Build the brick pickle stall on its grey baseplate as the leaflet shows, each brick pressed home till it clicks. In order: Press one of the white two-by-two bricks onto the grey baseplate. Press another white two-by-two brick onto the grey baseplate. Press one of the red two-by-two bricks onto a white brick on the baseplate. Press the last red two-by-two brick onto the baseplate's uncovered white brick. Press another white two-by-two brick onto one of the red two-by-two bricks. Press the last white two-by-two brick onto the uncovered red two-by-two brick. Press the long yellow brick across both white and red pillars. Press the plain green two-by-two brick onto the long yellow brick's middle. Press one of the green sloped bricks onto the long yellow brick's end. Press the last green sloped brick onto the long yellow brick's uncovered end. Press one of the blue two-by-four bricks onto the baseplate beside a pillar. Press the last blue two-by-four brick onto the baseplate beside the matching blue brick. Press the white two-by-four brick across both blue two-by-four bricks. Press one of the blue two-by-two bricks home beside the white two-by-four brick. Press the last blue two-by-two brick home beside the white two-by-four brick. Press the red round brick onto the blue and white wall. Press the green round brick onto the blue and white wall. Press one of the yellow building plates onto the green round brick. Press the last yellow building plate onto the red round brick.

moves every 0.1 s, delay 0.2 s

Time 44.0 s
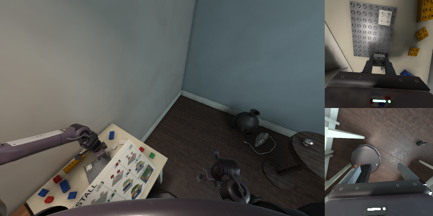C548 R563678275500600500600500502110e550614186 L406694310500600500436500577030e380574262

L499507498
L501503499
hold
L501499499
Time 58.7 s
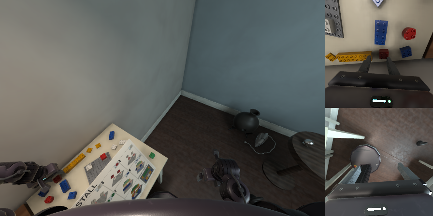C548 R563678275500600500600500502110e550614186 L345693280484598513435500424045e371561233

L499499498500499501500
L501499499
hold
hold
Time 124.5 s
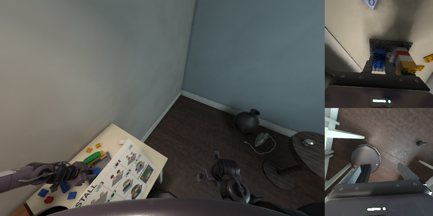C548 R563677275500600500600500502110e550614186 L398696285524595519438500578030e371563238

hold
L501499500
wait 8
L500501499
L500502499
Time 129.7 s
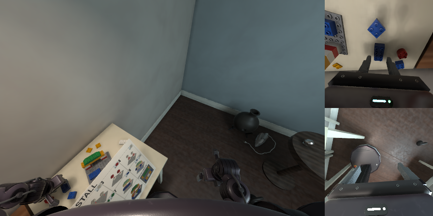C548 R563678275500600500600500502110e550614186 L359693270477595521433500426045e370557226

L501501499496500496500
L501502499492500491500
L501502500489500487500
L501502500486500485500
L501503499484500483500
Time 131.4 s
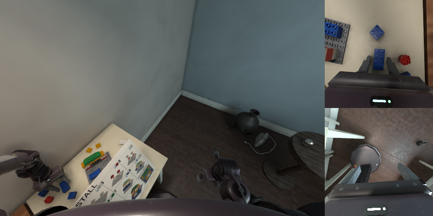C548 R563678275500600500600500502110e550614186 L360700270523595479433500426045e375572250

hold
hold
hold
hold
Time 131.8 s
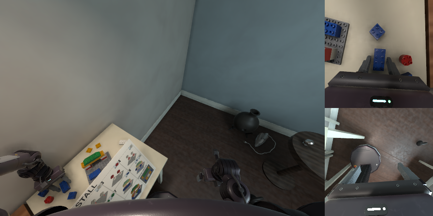C548 R563678275500600500600500502110e550614186 L360701270523595479433500426034e375573251

L501498499
L501491499
L501483499501501500500
L505473500500508500500
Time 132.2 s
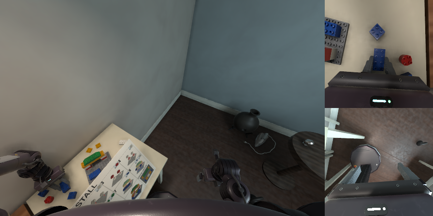C548 R563678275500600500600500502110e550614186 L360701270523595479433500426030e375573251

L511466502500516500500
L519463507500523500500
L526463510499528500500
L534466514499533500500
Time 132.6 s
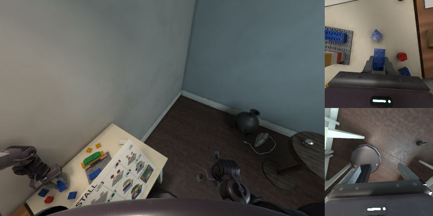C548 R563678275500600500600500502110e550614186 L362691271520595477424500435030e373565245

L540470517499536500500
L544476519500538500500
L547483521500538500500
L549491523500538500500e509503535
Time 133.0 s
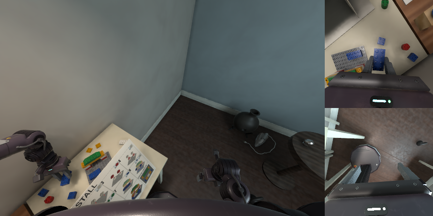C548 R563678275500600500600500502110e550614186 L378675278505595470401500485030e372561244

L549499523499538500500e514503544
L546510522500537500500
L540521519500536500500
L531533514500529500500
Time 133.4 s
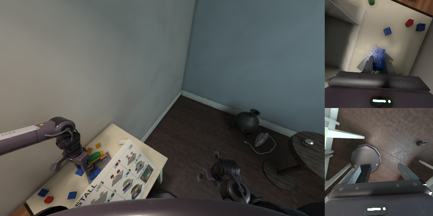C548 R563677275500600500600500502110e550614186 L396672287489595471406500535030e375561257

L522541510501521500500
L514538506501515500500
L508530503501510500500
L504521501
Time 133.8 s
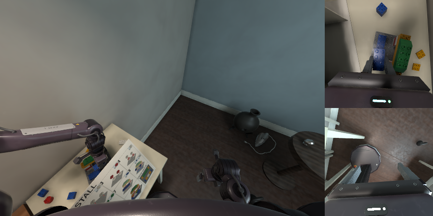C548 R563677274500600500600500502110e550614185 L410688294477595479433500574030e387572275

L501515499e507506506
L500507499500500500500
L501501499
hold
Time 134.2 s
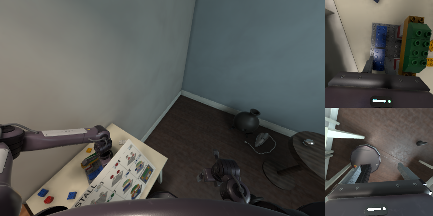C548 R563677274500600500600500502110e550614185 L411697295476595481438500578030e391575278

hold
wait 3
L499499499
L497500498500499500500
L497501498
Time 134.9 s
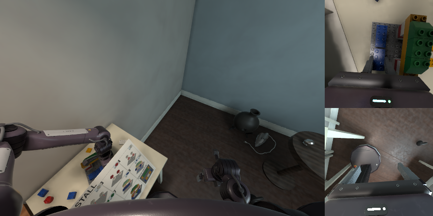C548 R563677274500600500600500502110e550614185 L411697295476595481438500579030e391575278

L499502498
L501502499
L502503499
L501506499
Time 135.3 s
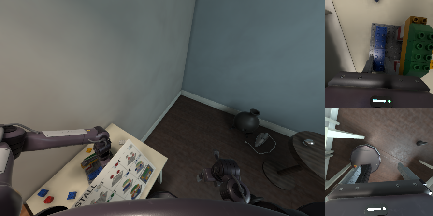C548 R563677274500600500600500502110e550614185 L410698295476595480437500578030e390575277

L501509499501500500500
L501508499
hold
hold
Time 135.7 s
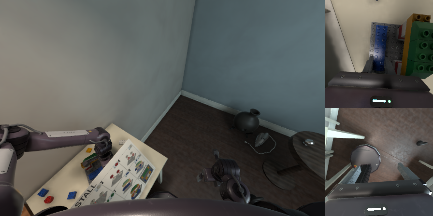C548 R563678275500600500600500502110e549614186 L410700295475595481438499578030e391577278

L501503499
L501500499500500499515
hold
hold
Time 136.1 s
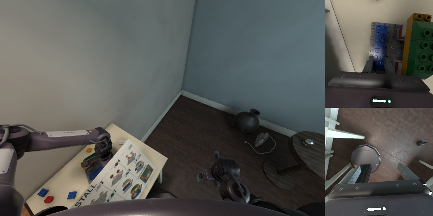C548 R563677275500600500600500502110e550614186 L410699295475595481438500578030e391577278

hold
L500499499
hold
L501497499
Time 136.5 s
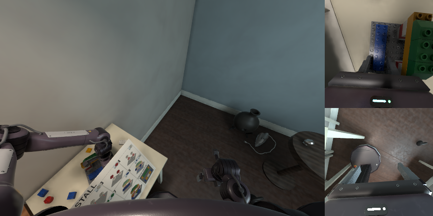C548 R563677274500600500600500502110e550614185 L410700295476595481438500578045e391576278

L501485499
L501471500
L502461502502503498500
L503455505502508497500
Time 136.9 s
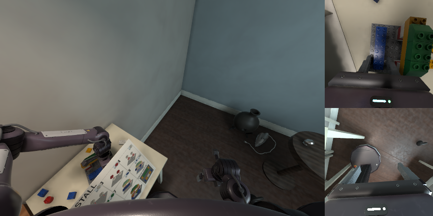C548 R563677274500600500600500502110e550614185 L410695295476595481438500578045e390575277

L507455513503511496500e489476491
L512460523503513495500
L516475532503516494500
L519491539503518494500
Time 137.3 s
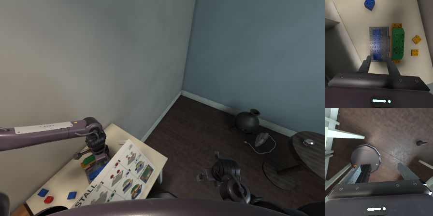C548 R563677275500600500600500502110e550614186 L413676300479597488448500585045e383565271

L520507542502518493500
L522519544502518492500
L522530543502518492500e525514525
L521535540502517492500e530516527
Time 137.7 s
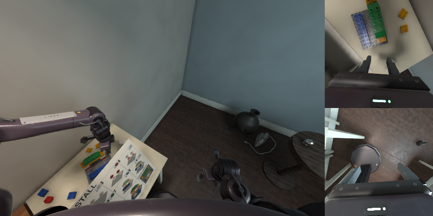C548 R563677275500600500600500502110e550614185 L422676320489599496476501597045e388564278

L516530531502514494500e526516520
L512522521502510496500
L508516513501507497500
L505511508501505498500
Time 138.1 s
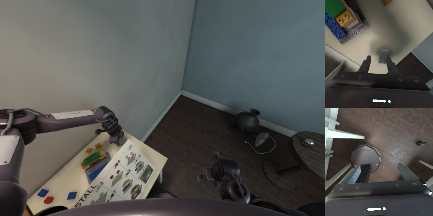C548 R563677274500600500600500502110e550614185 L428689333497600499496501600045e398570286

L503505504
hold
L500499499500500500500
hold
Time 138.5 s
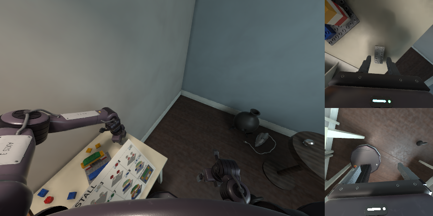C548 R563678274500600500600500502110e550614185 L430693336500600500502500600045e402573289

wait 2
L500508499
L499516499500501500500
L500518499
L500515500
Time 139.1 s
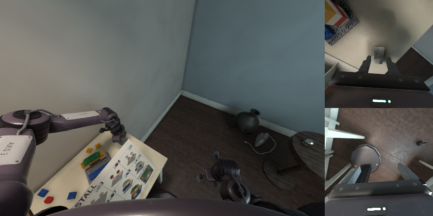C548 R563678274500600500600500502110e550614185 L430695337500600500502500600045e403574289

L500510499
L501505498500500500475
hold
L501500499
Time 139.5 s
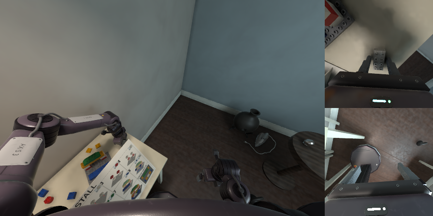C548 R563678274500600500600500502110e550614185 L429702337500600500503500600045e406579289

hold
hold
hold
L501497499
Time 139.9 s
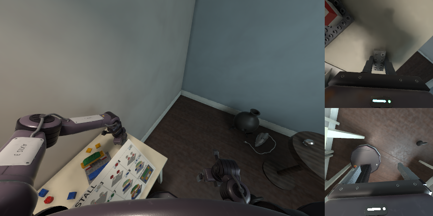C548 R563678274500600500600500502110e550614185 L430702337500600500503500600030e407579289

L500485499
L499471498501499500500
L496463492500496500500
L493460484499492500500e476475489
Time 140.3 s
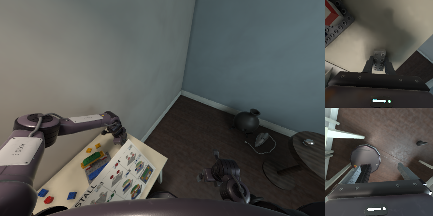C548 R563678274500600500600500502110e550614185 L430700336500600500503500600030e405578289

L488460476500489500500
L484461468500487500500
L480468460499485500500
L476476455499483500500
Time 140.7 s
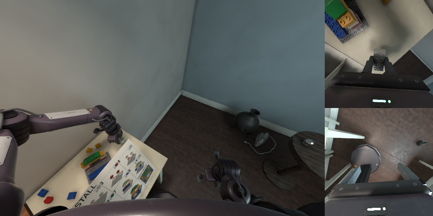C548 R563677274500600500600500502110e549614185 L426683330500600500492500600030e393567282

L474486451500482500500
L474495449500482500500
L476507452499482500500
L479519458499482500500
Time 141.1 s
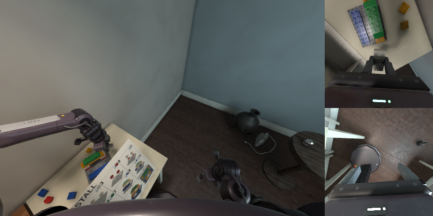C548 R563677274500600500600500502110e550614185 L416672312500600500468499595030e378561263

L484529468500486500500e495501484
L489534478500490500500
L493531487501493500500
L496526490500495500500
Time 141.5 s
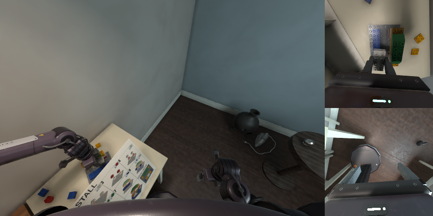C548 R563677275500600500600500502110e550614186 L407680294500600500445500583030e373562250

L499517495
L501511498
L501505499
L501501499
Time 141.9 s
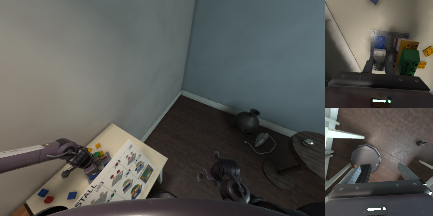C548 R563677275500600500600500502110e550614186 L404691290500600500438500579030e374565252

hold
hold
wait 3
L500501499
L500503499501499500500
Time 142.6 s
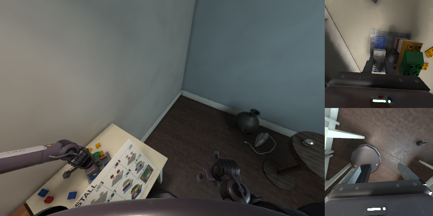C548 R563677275500600500600500502110e550614186 L404693290500600500438500579030e374566253

L501504499
L501504499
L501506499
L501510499e503510503
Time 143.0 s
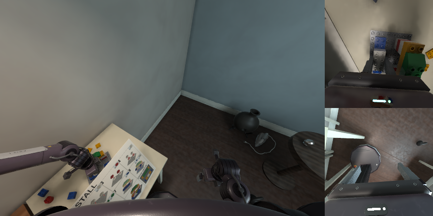C548 R563677275500600500600500502110e550614186 L404695290500600500438500578030e374566253

L501511499
hold
hold
hold
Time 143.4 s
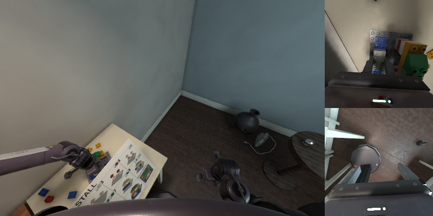C548 R563678275500600500600500502110e549614187 L403696291500600501438499578030e374568254

L501503499
L501500499499500500515
hold
hold
hold
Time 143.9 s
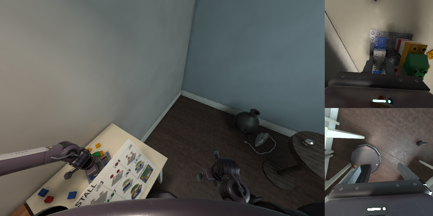C548 R563677275500600500600500502110e550614186 L404696290500600500438500578030e374568253

hold
hold
L501497499
L501488499
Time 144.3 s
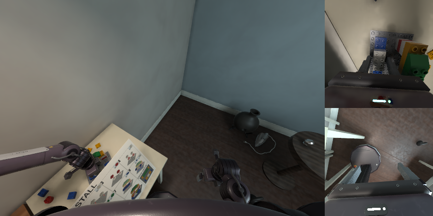C548 R563677275500600500600500502110e550614186 L404696290500600500438500578045e375568253

L499479498501501500500
L491480489500505500500
L483486479500510500500
L475492471500514500500
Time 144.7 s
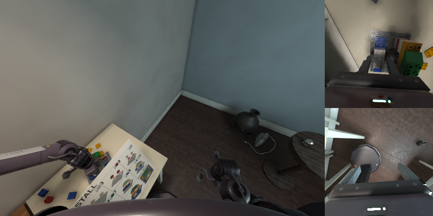C548 R563677275500600500600500502110e550614185 L404691290500600500438500579045e373566249

L469497465500517500500
L464504458500520500500
L462510456500522500500
L468511463500518501500
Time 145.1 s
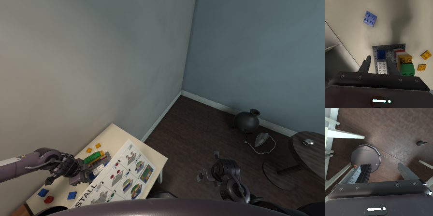C548 R563677275500600500600500502110e550614186 L393688278500600500455500589045e370560236

L476508473501513501500
L484505481500509500500
L490503488500506500500
L496502493500503500500
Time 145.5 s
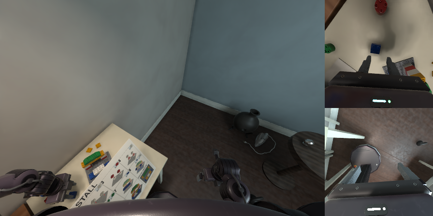C548 R563677275500600500600500502110e550614186 L379692263500600500481500598045e370557226

hold
hold
hold
hold
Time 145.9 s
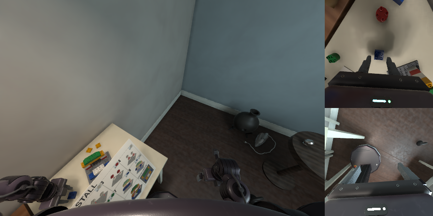C548 R563677275500600500600500502110e550614186 L376693259500600500487500599045e370556225

L499508499500501500500
L498516499
L499518499500501500500
L501515499
L501510499
